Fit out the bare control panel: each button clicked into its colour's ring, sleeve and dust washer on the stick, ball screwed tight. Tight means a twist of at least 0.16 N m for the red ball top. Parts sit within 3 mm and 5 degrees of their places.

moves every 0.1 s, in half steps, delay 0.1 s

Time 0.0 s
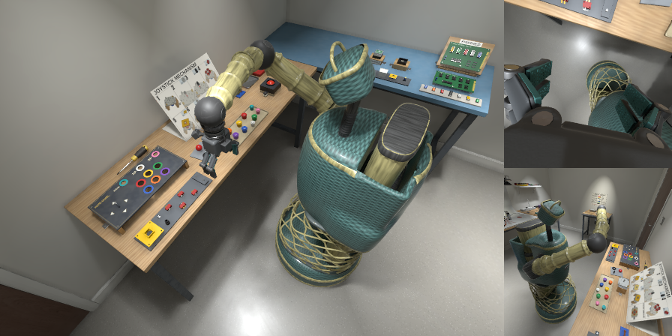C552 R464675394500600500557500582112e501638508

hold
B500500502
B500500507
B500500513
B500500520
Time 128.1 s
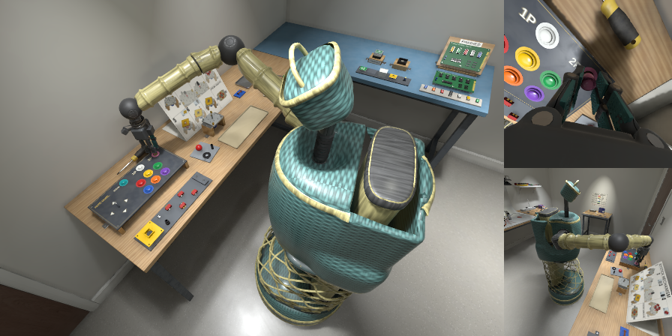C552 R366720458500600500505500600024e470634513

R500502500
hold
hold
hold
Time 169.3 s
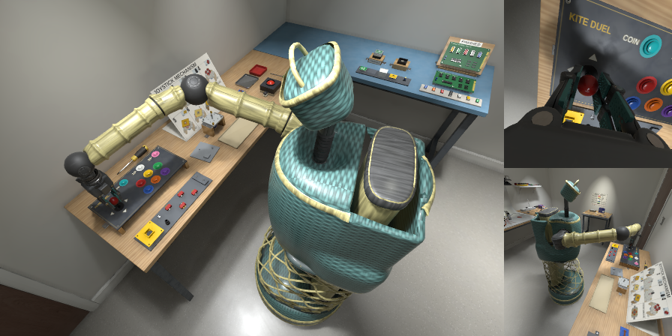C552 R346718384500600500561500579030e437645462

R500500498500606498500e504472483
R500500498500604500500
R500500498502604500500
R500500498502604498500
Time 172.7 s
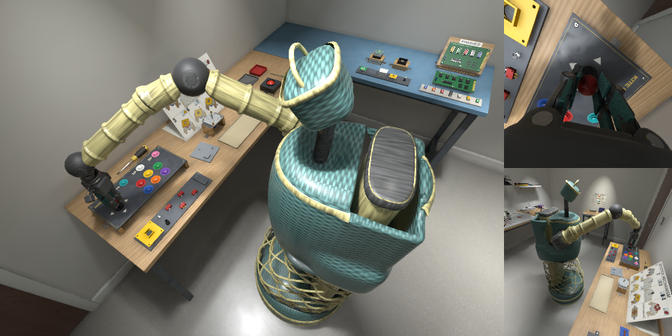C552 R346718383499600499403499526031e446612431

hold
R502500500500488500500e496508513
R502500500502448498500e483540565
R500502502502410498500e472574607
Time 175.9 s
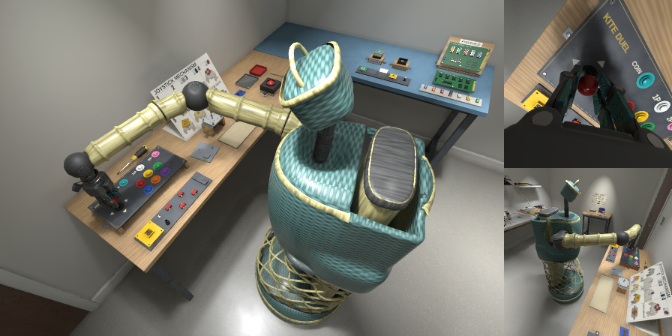C552 R346718384500600500502500600031e436655465

R500500500500590500500
R500500500500604500500
R500500500500604500500
R500500498500604500500
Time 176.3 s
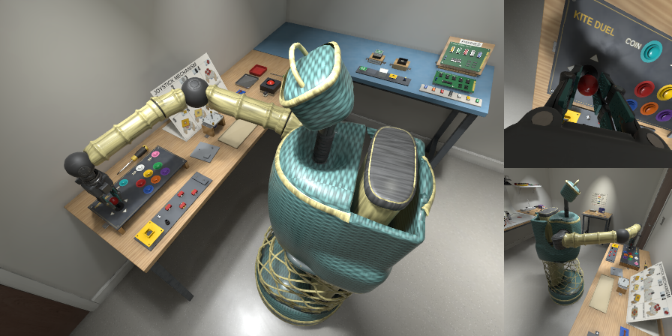C552 R346718384500600500555500583031e437649464

R500500498500604500500
R500500498500604500500
R500500498500604500500
R500500498500604500500e504472485
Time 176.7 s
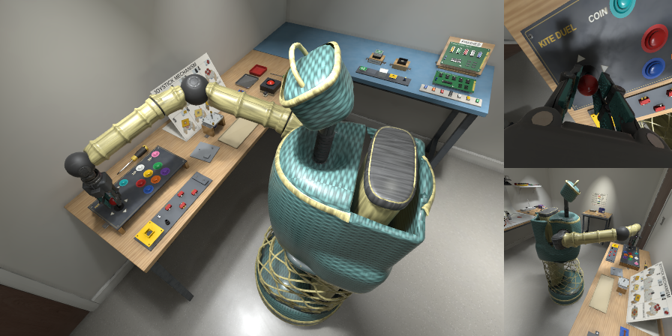C552 R346718384500600500598500520031e437645462

R500500498500604498500
R500500498500604498500
R500500498500606498500
R500500498500608498500
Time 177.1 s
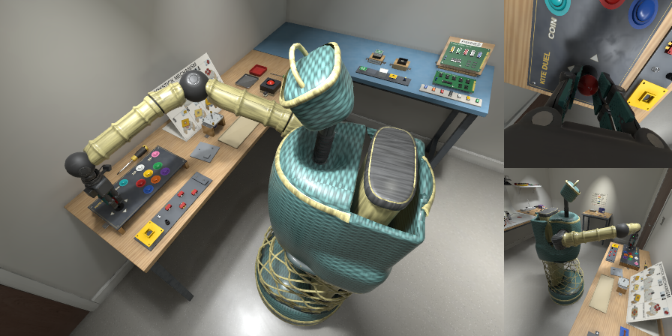C552 R346718384499600500584500445030e438639460

R498500500500608498500e505470479
R498500500500608498500
R498500500500608498500
R498500500500608500500
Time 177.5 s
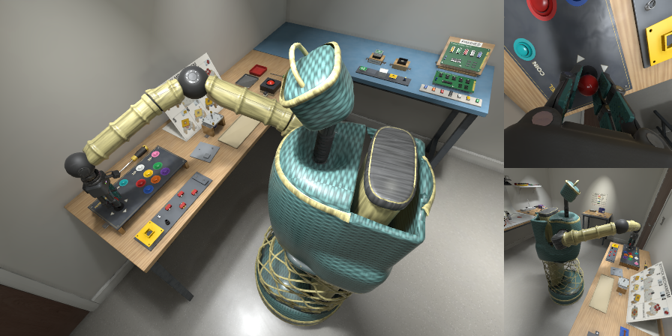C552 R346718384500600500517500402030e440633455

R498500500500608500500
R498500500500608500500
R500500500500610500500e510464468
R500502502500610500500
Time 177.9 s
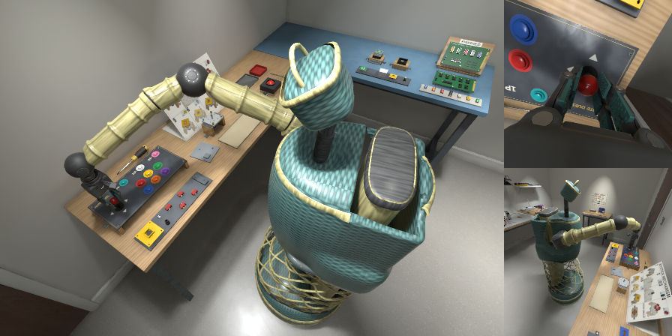C552 R346718384500600500440500420030e441627451

R500502502500614500500
R500502502502614498500
R500502502502610498500
R500502502502576500500
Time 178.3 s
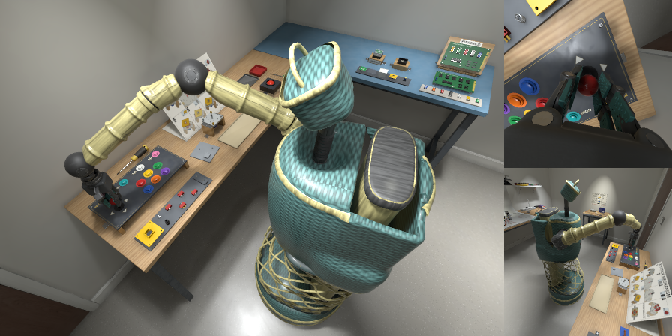C552 R346718384500600499400500491030e443620443

R500500502502532500500
hold
hold
R500500500500500500500
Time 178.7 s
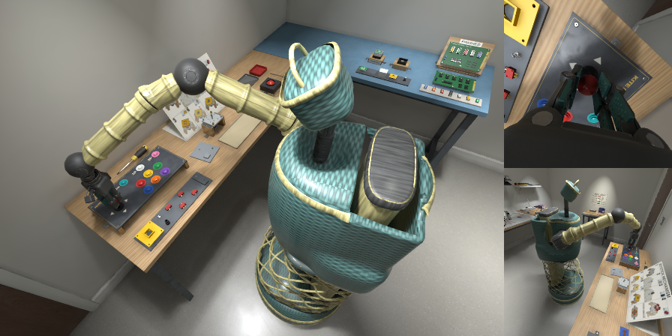C552 R346718384500600499403500526030e444617440

hold
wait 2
R500500500500500500510
hold
hold
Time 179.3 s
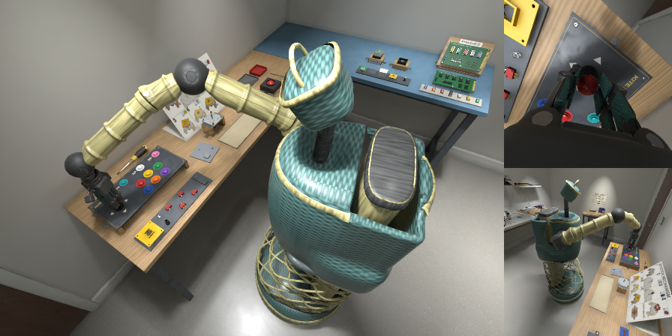C552 R346718384500600499403500526041e444617440

hold
R502500500500488500500e496510513
R502500500500446500500e487540552
R500500502500406500500
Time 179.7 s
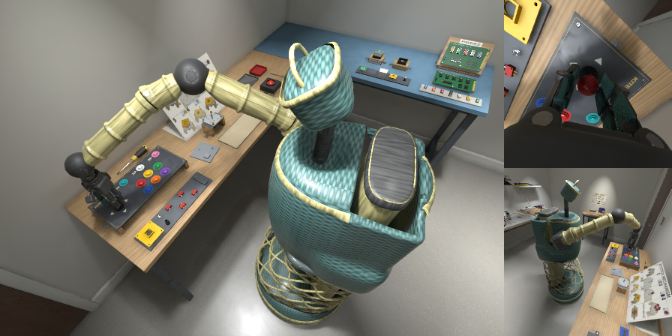C552 R346718383500600500401500517041e444618441

R499502504500392500500
R500500500500390500500
R502500498500390500500
R498500500500390500500
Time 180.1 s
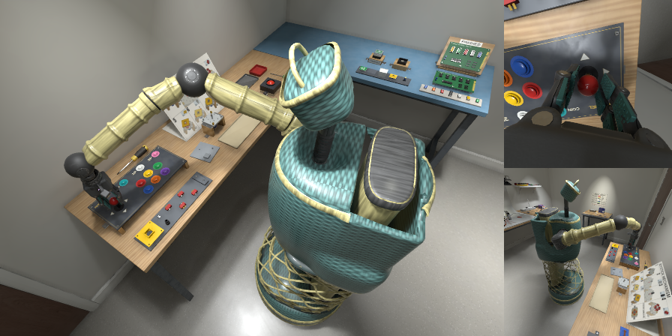C552 R346718384500600500419500441041e441627451

R500502500500392500500
R500500498498392500500
R500498500498394500500
R500500500500394500500
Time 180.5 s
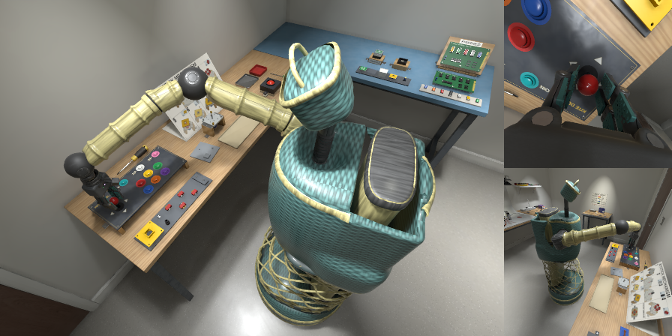C552 R346718384500600500488500401041e439635456

R502500498500396500500
R502500498500396500500
R500500502498396500500
R500500502498396500500
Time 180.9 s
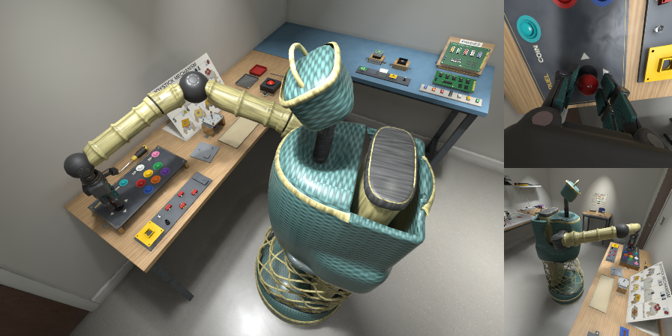C552 R346718384500600500562500421041e438641460

R500500500500396500500
R500500498500396502500
R500500498500398500500
R500500500500396500500e496514503
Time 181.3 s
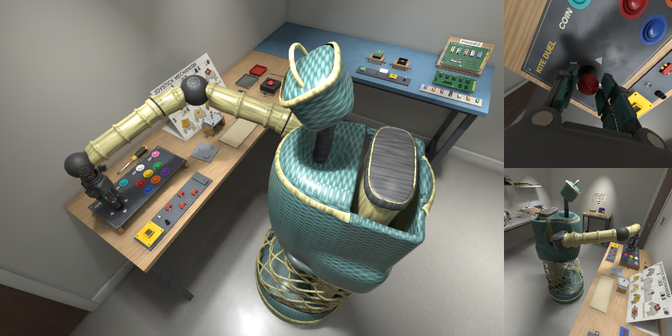C552 R346718384500600500599500488041e437646463

R500500498500396500500
R502500500500396500500
R500500500500396500500
R500500500500396500500
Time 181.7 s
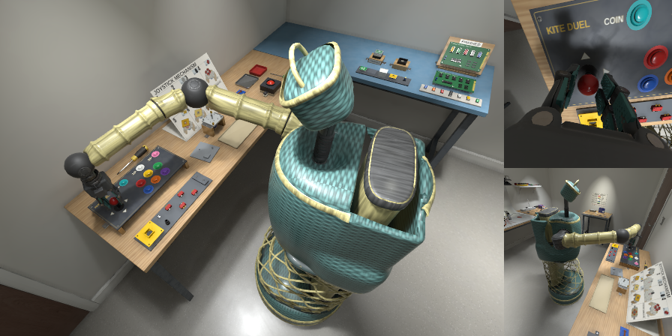C552 R346718384500600500579500561041e436650464

R500500500500396500500
R500500500500398500500
R500500500500412500460
R500498498500452500500
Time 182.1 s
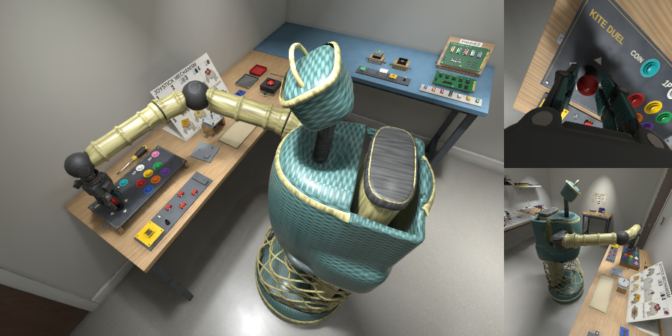C552 R346718384500600500515500599040e436654465

R500500500500486500500
R500500500
R500500500500516500500e504484497
R500500500500556500500
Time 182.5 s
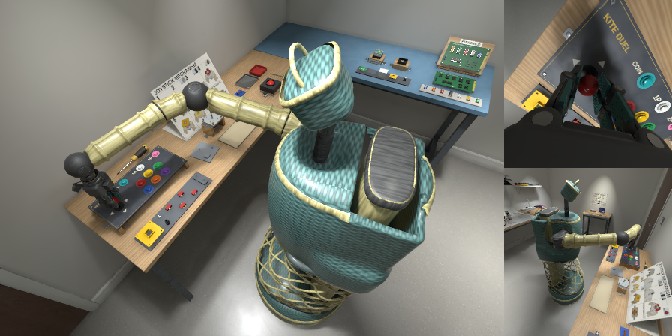C552 R346718384500600500503500600030e436655465

R500500500500590500500
R500500500500604500500
R502500500500604500500e503474494
R500500500500604500500
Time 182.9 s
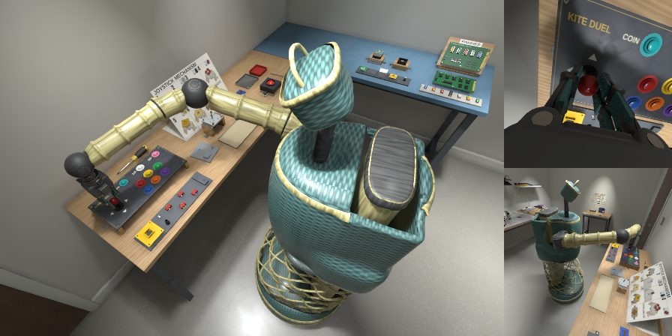C552 R346718384500600500563500577030e436650464

R500500500500604500500
R500500500500606500500
R500500498500604500500
R500500498500604500500
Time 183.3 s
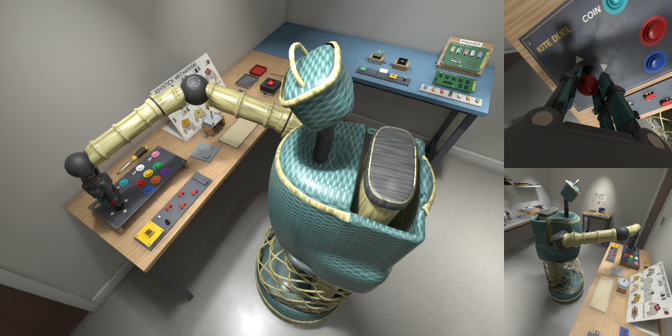C552 R346718384500600500599500510030e437645462

R500500498500604500500
R500500498500602500500
R500500498500604498500e504474483
R500500498500604498500
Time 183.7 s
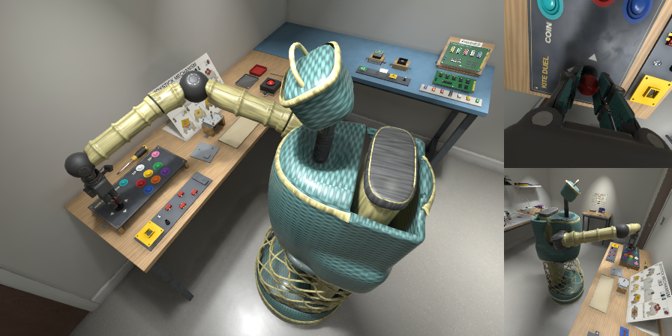C552 R346718384500600500578500438030e438641460

R500500498500606498500
R498500500500608500500
R498500500500608500500
R498500500500610498500e507468475
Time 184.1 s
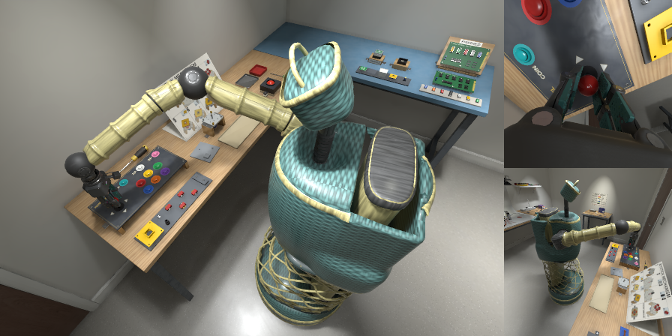C552 R346718384500600500510500400030e439635457

R498500500500608498500
R498500500500610500500
R498500500502610500500
R498502500502608500500
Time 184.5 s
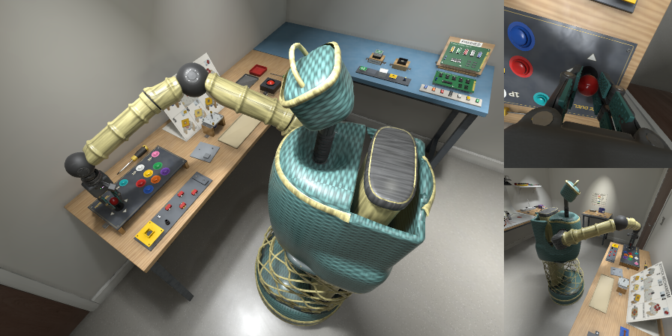C552 R346718384500600499434500425030e441628452

R500502502502608500500
R500502502502610500500
R500502502502612498500e510466454
R500502502502584498500
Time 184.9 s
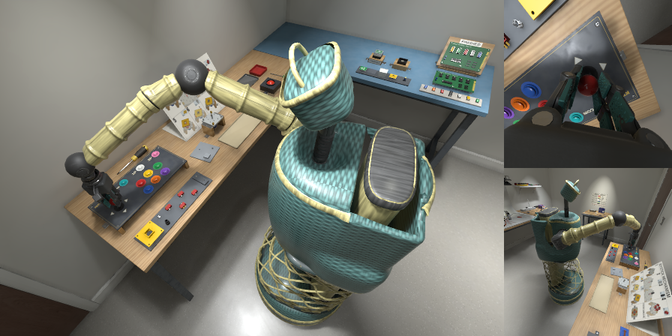C552 R346718384499600499400499497030e443621445

R500502502502540498500
hold
hold
R500500500500500500500
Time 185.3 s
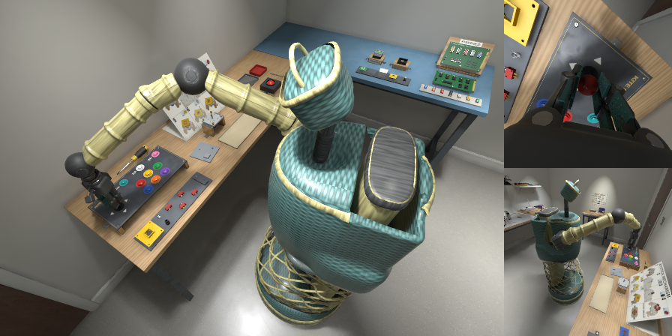C552 R346718384499600499403499525030e444618441

hold
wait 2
R500500500500500500510
hold
hold
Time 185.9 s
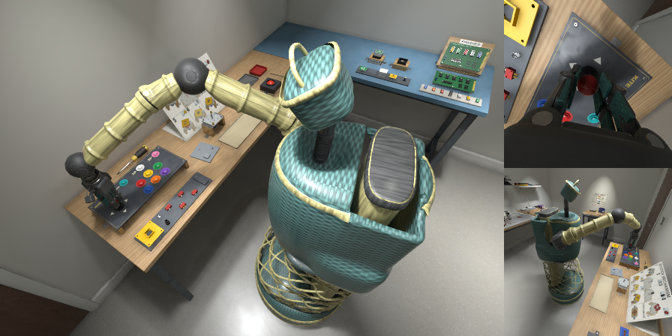C552 R346718384499600499403499526040e444618441

hold
R500500500500494500500
R502500500502456498500e488538542
R500500502502416498500
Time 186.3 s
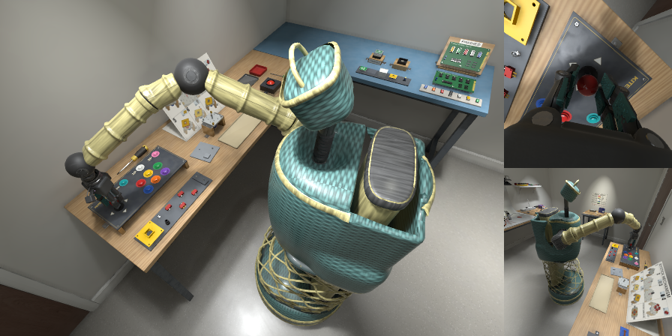C552 R346718383499600500402499520040e444618441

R499502506500396500500
R500500500498390500500
R501500496498390500500
R498500500498392500500
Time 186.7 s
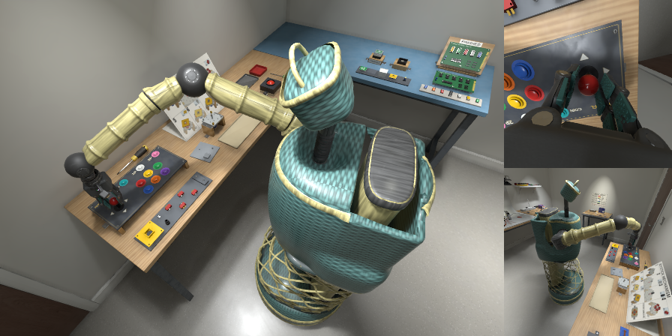C552 R346718384500600500416500446040e441627451

R500500500500392500500
R502500498500392502500
R502500498500392502500
R500500500500394500500
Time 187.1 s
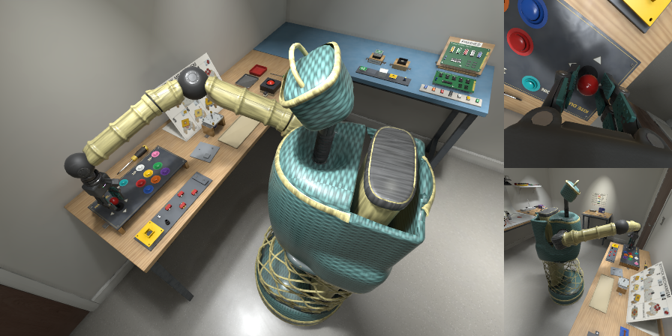C552 R346718384500600500481500402040e439634456

R500500500500394498500
R500500500498396500500
R500500500498396500500
R500500500500396500500
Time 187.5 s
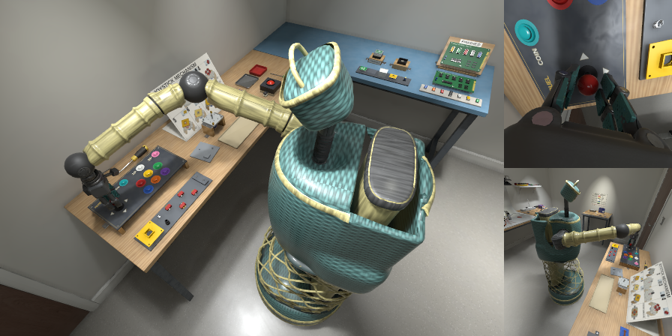C552 R346718384500600500557500418040e438641460

R500502498500396500500
R500500498500398500500
R500500500500396502500
R500500500500396502500
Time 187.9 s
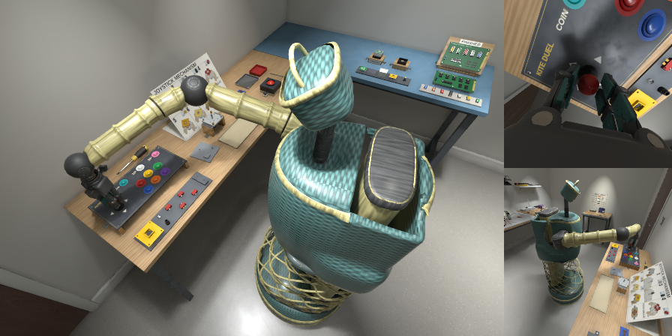C552 R346718384500600500598500482040e437646462

R500498500500396500500
R502500500500396500500
R500500500500396500500
R500500500500398500500
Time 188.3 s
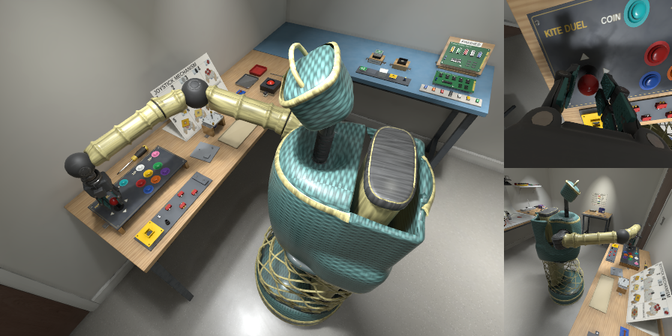C552 R346718384500600500583500556040e436651464

R500500498500396500500
R500500500500396500500
R500498500500402500460
R502500500500440500500
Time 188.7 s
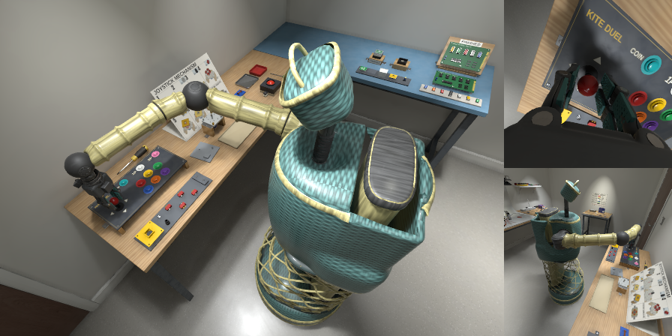C552 R346718384500600500520500598040e436655465

R502502500500478500500
hold
R500502500500508500500e501486496
R502502500500544500500e503472494
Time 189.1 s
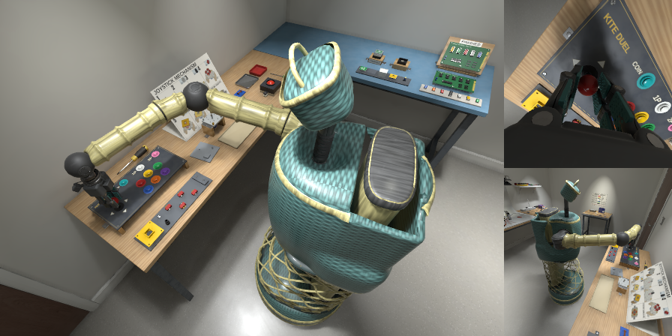C552 R346718384500600500502500600030e436656465

R502502500500584500500
R502502500502602500500
R502502500502604500500
R500502500500606500500
